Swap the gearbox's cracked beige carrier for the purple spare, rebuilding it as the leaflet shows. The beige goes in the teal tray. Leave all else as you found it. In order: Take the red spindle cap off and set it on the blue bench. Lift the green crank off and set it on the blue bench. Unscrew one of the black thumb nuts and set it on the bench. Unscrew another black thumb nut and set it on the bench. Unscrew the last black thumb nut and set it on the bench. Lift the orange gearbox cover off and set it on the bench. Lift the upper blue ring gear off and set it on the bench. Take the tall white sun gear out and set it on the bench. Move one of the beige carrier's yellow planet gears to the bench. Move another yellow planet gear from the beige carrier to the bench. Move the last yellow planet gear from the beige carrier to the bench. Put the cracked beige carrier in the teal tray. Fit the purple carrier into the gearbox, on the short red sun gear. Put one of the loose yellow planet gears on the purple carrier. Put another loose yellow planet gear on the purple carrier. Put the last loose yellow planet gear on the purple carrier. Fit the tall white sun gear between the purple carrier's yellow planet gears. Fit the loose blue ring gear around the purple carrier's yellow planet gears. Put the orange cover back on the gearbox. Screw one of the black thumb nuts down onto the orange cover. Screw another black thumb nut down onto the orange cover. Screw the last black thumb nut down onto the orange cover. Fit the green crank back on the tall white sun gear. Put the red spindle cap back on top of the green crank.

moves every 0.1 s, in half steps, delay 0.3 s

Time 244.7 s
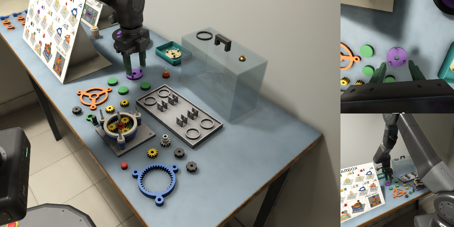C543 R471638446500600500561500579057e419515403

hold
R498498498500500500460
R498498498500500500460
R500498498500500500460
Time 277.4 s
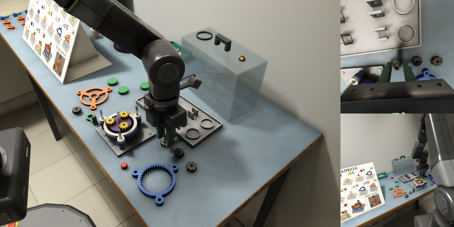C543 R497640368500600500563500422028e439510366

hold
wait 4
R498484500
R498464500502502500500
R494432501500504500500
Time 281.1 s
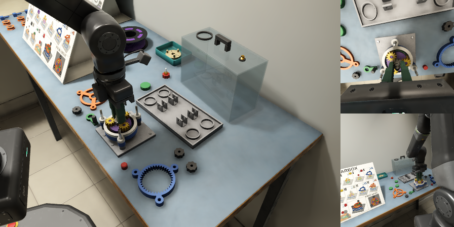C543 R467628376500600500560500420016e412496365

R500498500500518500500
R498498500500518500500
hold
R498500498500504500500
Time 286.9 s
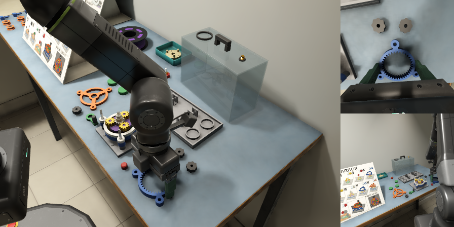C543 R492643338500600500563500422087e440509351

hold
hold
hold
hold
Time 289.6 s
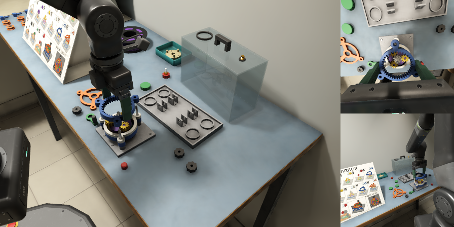C543 R467620376500600500563500422087e406493362

R498526500
R498526500
R498524500
R498518500
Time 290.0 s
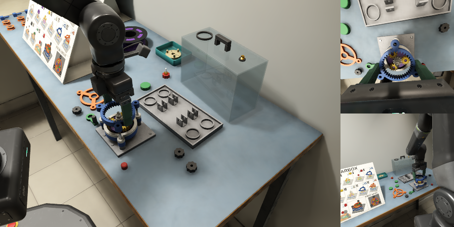C543 R467624376500600500562500422087e409495363

R498516500
R498512500
R498506500
R498502500
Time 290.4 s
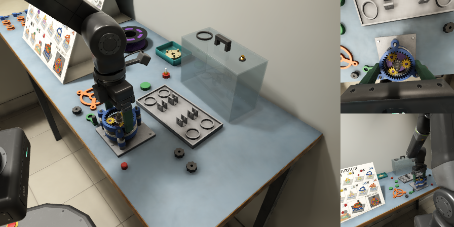C543 R467630376500600500562500422087e413496366

hold
hold
R498502500500500502513
hold
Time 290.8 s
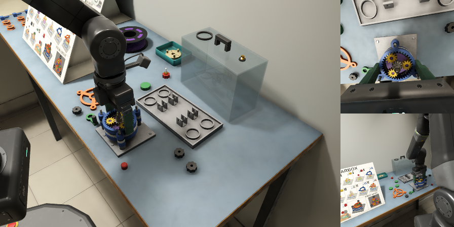C543 R467631376500600500563500422087e414497366

hold
R498500500
hold
hold
hold
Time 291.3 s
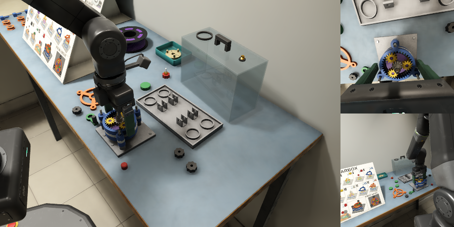C543 R467632376500600500563500422100e415497366

hold
R498488500
R498474500
R498452500
R498440502
R488448513
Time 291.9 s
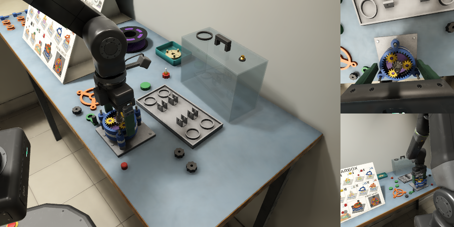C543 R467631376499600500563500422100e414497366

R478464532
R461482556
R448494576
R438500589
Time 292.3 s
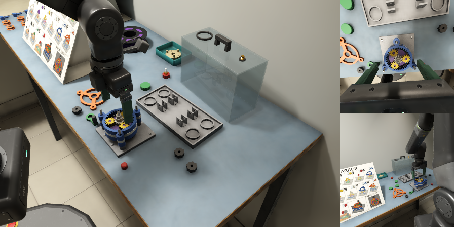C543 R466620377500600500563500422100e405493362

R434502596
R434506596
R436516593
R446538578
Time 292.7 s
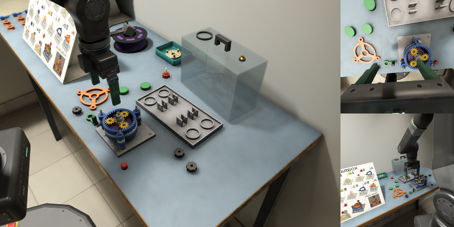C543 R456618392500600500563500422100e399492365

R458558559
R475566535
R488562517
R495546505
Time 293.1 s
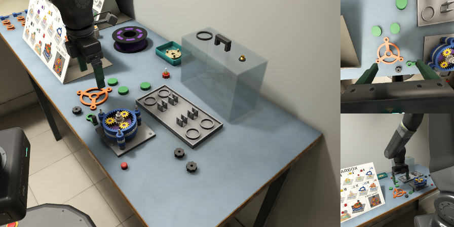C543 R443622412500600499563500422100e396494373

R498528500
R500512498
hold
hold
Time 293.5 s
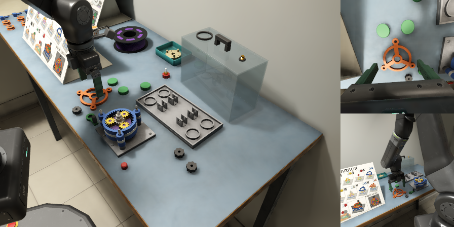C543 R439635417499600500562500422100e401498385

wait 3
R500500496
hold
R500500498
hold
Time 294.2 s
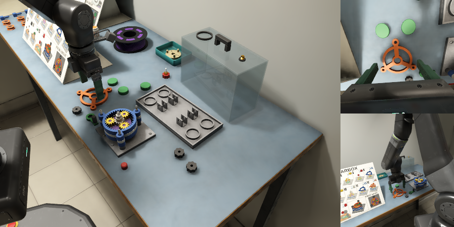C543 R439636417499600500563500422100e402499386

hold
R498514498
R498530500
R498534500
R500528498
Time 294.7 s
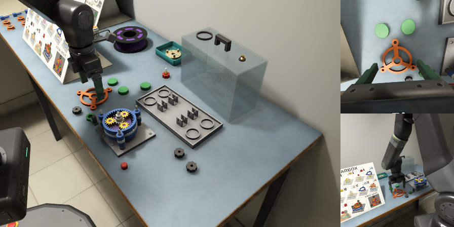C543 R440637417500600500563500422100e402499386

R500516498
hold
hold
R498498498500498498460
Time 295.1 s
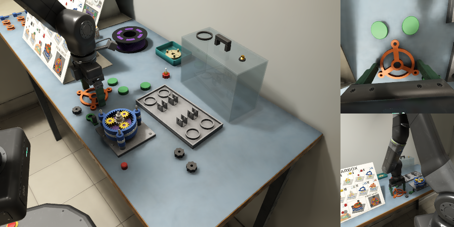C543 R439643417499600500563500422100e405502391

R500498498500498498460
R500498498500500500460
hold
hold
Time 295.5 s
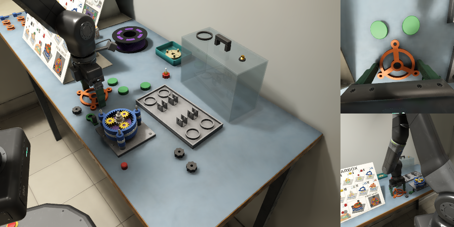C543 R439644417500600500563500422100e405503392

R498498500500500500490
R498498500500500500490
R500500498500500500490
R500500498
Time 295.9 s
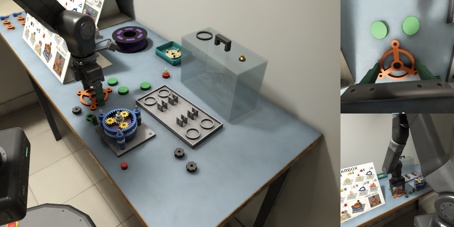C543 R439643417500600500563500422087e405502392

hold
hold
hold
hold
R500486498
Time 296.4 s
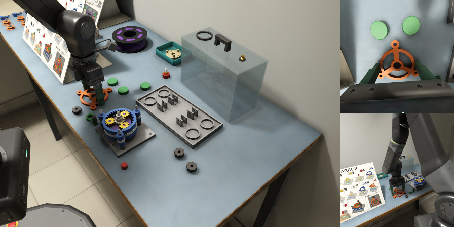C543 R439643417500600500563500422087e405503392

R500470498
R500444496
R501422494
R511410479
R525414461
R542434437
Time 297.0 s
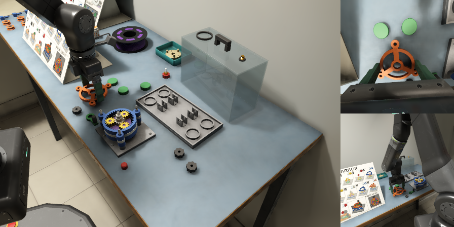C543 R440637417500600500563500422087e402499387

R555458418
R564482405
R567496400
R567500402
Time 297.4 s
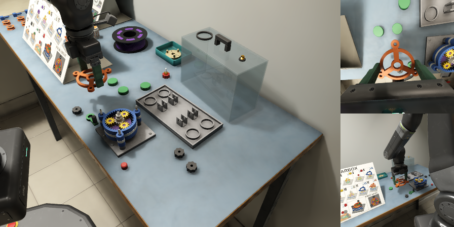C543 R445620409500600500563500422087e396493371

R562502409
R550504426
R537504444
R522510467
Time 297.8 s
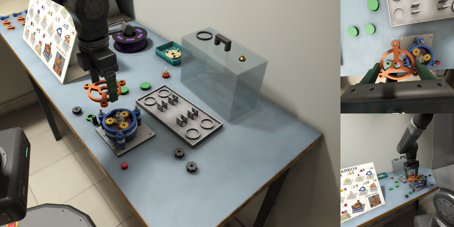C543 R458617389499600500563501422087e400492363

R510516485
R502512496
hold
hold
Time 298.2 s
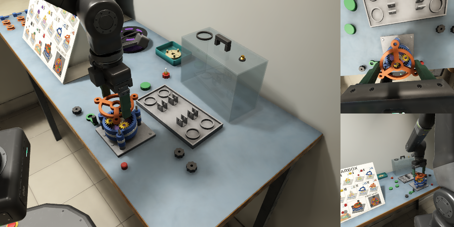C543 R467619376499600500563500422087e405493361

hold
hold
R498508500
R498516500
R498520500
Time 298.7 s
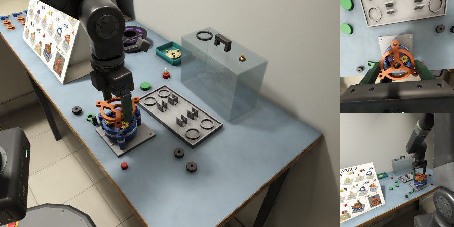C543 R467620376500600500563500422087e406494362

R498520500
R498520500
R500520500
R500518500
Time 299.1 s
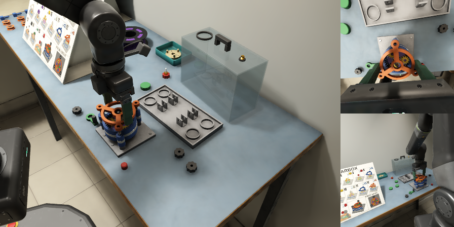C543 R467624376500600500563500422087e408494363

R498514500
R498508498
hold
hold
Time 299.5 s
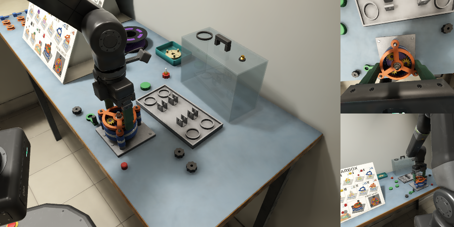C543 R467628376500600500563500422087e412496365

hold
R498500500500500500513
hold
hold
hold
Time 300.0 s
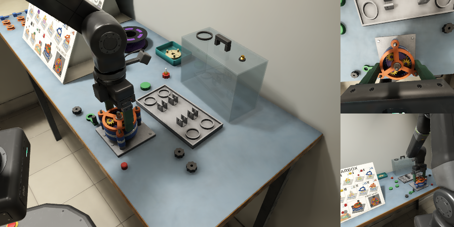C543 R467628376500600500563500422087e413496365

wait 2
R500486500
R498472500500500500460
R494458501500500500460
R489450507500502500460
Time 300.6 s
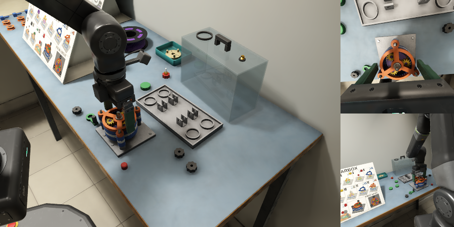C543 R467629376500600500563500422100e413496365

R469460518
R448480532500502500460
R424494547500504500462
R406498559
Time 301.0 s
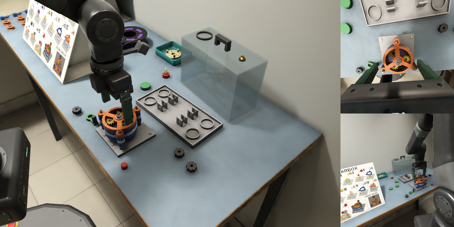C543 R466621377500600500562500422093e406493362

R398504562502504500500
R400514560502504500500
R415536552502504500500
R435556540502504502500
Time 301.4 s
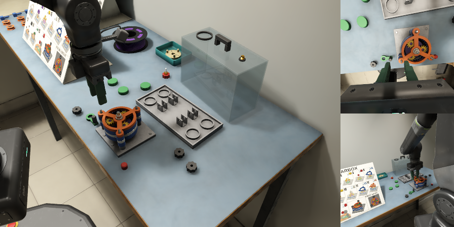C543 R451618386500600499561499421034e395491361

R461566525
R480564514500502500500
R491548505500502500500
R496530500
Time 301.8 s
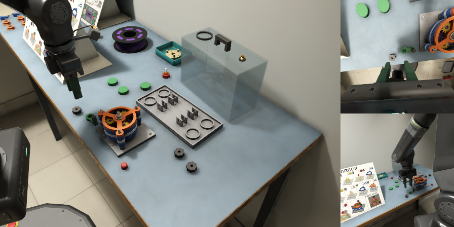C543 R433625397500600500558500419034e391491365

R500514498
hold
hold
hold
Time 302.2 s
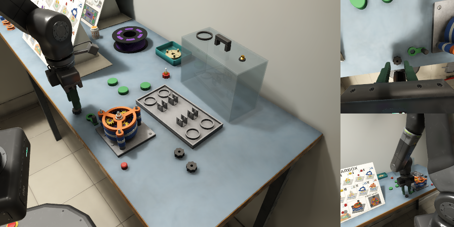C543 R430636399500600499557499418034e396494376

R498508500
R498516500
R500522498
R500524498
R500522498
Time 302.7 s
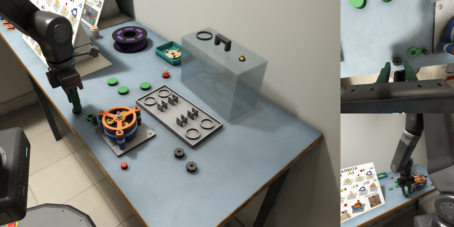C543 R430637399500600500557500418034e397495377

R500516500
R500508500
hold
hold
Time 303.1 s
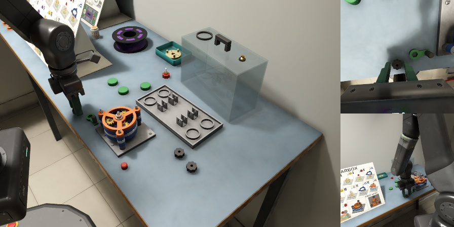C543 R430642399500600500557500418034e401497382

R498500498500500500466
hold
hold
hold
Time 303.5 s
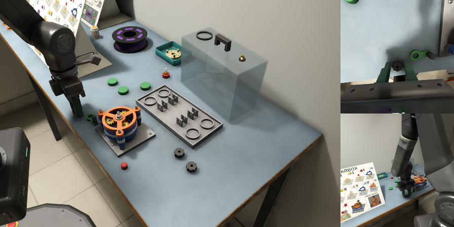C543 R430643399500600500557500418034e401498384

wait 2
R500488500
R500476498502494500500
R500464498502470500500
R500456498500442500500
